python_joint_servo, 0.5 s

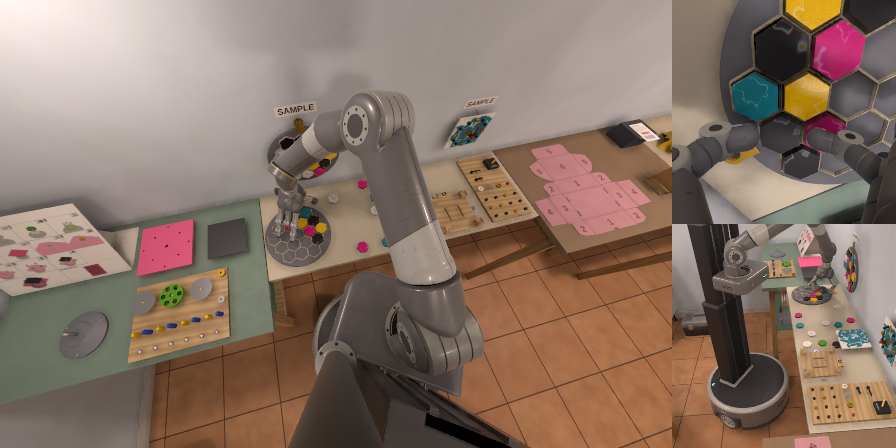R joints -36 56 27 95 -45 46 -113, 369 478 39, -5 0 -100, -100 -1 5, 44, tips 0 -35 158, 30 114 166, 0 32 160, -30 111 167. Torso joints 829. Base. Head 19 64. Camera -1 177 877, 41 14 -90, 32 -95 0
arm.servo_j([-0.624, 0.976, 0.478, 1.656, -0.786, 0.799, -1.970])
arm.gripper.move(0.044)
arm.move_thumb(0.000, -0.035, 0.158)
arm.move_index(0.030, 0.114, 0.166)
arm.move_middle(0.000, 0.032, 0.160)
arm.move_ring(-0.030, 0.111, 0.167)
torso.move(0.829)
base.move(0.000, 0.000, 0.000)
head.move(0.327, 1.121)

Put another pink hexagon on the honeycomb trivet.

arm.servo_j([-0.534, 0.799, 0.405, 1.994, -0.721, 0.564, -1.752])
arm.gripper.move(0.047)
arm.move_thumb(0.000, -0.036, 0.158)
arm.move_index(0.030, 0.125, 0.158)
arm.move_middle(0.000, 0.034, 0.160)
arm.move_ring(-0.030, 0.124, 0.158)
head.move(0.325, 1.120)
